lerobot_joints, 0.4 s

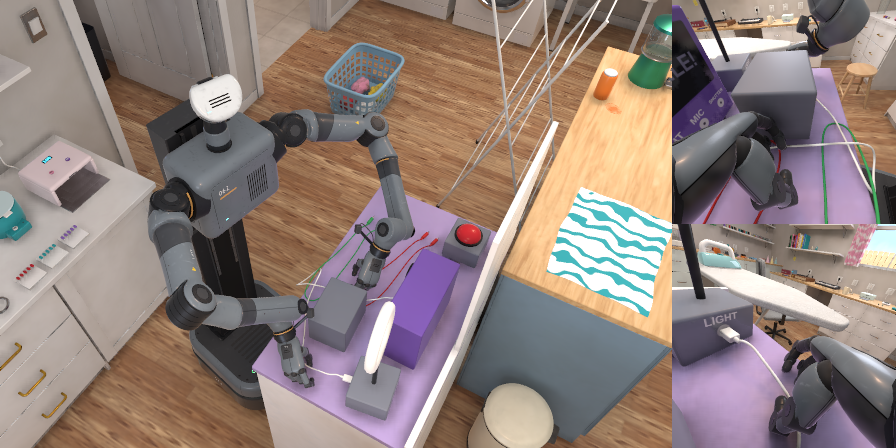R joints 83 49 -115 108 -152 69 -14, 523 -159 852, 36 24 -90, 64 -76 5, 20, tips 17 21 108, 26 72 109, 6 44 75, -13 40 67. L joints 33 69 -60 96 -71 50 154, 419 145 889, -46 -16 -87, -61 77 18, 16, tips 17 -24 107, 26 -69 109, 6 -44 75, -13 -40 67. Torso joints 726. Base. Camera 1042 -640 2421, -42 47 -78, 74 67 1
{"right_j1.pos": 82.8, "right_j2.pos": 48.8, "right_j3.pos": -115.1, "right_j4.pos": 108.4, "right_j5.pos": -152.5, "right_j6.pos": 69.4, "right_j7.pos": -14.5, "right_grip.pos": 21, "right_thumb_x.pos": 17.1, "right_thumb_y.pos": 21.2, "right_thumb_z.pos": 107.6, "right_index_x.pos": 26.3, "right_index_y.pos": 72.0, "right_index_z.pos": 108.7, "right_middle_x.pos": 5.6, "right_middle_y.pos": 43.7, "right_middle_z.pos": 74.5, "right_ring_x.pos": -13.1, "right_ring_y.pos": 39.9, "right_ring_z.pos": 66.5, "left_j1.pos": 33.4, "left_j2.pos": 68.6, "left_j3.pos": -60.3, "left_j4.pos": 96.5, "left_j5.pos": -70.9, "left_j6.pos": 50.1, "left_j7.pos": 154.0, "left_grip.pos": 17, "left_thumb_x.pos": 17.1, "left_thumb_y.pos": -23.9, "left_thumb_z.pos": 107.0, "left_index_x.pos": 26.0, "left_index_y.pos": -69.2, "left_index_z.pos": 108.8, "left_middle_x.pos": 5.6, "left_middle_y.pos": -43.7, "left_middle_z.pos": 75.1, "left_ring_x.pos": -13.1, "left_ring_y.pos": -40.1, "left_ring_z.pos": 66.7, "t1.pos": 726.1, "forward.pos": 0.0, "left.pos": 0.0, "turn_left.pos": 0.0}

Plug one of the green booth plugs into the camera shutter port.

{"right_j1.pos": 83.0, "right_j2.pos": 53.7, "right_j3.pos": -117.4, "right_j4.pos": 110.5, "right_j5.pos": -155.2, "right_j6.pos": 66.6, "right_j7.pos": -14.2, "right_grip.pos": 21, "right_thumb_x.pos": 17.7, "right_thumb_y.pos": 21.0, "right_thumb_z.pos": 108.0, "right_index_x.pos": 26.7, "right_index_y.pos": 72.0, "right_index_z.pos": 108.7, "right_middle_x.pos": 5.6, "right_middle_y.pos": 43.5, "right_middle_z.pos": 74.3, "right_ring_x.pos": -13.1, "right_ring_y.pos": 39.9, "right_ring_z.pos": 66.6, "left_j1.pos": 33.8, "left_j2.pos": 68.4, "left_j3.pos": -60.5, "left_j4.pos": 96.4, "left_j5.pos": -71.2, "left_j6.pos": 50.4, "left_j7.pos": 154.4, "left_grip.pos": 17, "left_thumb_x.pos": 17.1, "left_thumb_y.pos": -23.9, "left_thumb_z.pos": 107.0, "left_index_x.pos": 26.0, "left_index_y.pos": -68.7, "left_index_z.pos": 109.4, "left_middle_x.pos": 5.6, "left_middle_y.pos": -43.7, "left_middle_z.pos": 75.2, "left_ring_x.pos": -13.1, "left_ring_y.pos": -40.8, "left_ring_z.pos": 66.5, "t1.pos": 726.1, "forward.pos": 0.0, "left.pos": 0.0, "turn_left.pos": 0.0}
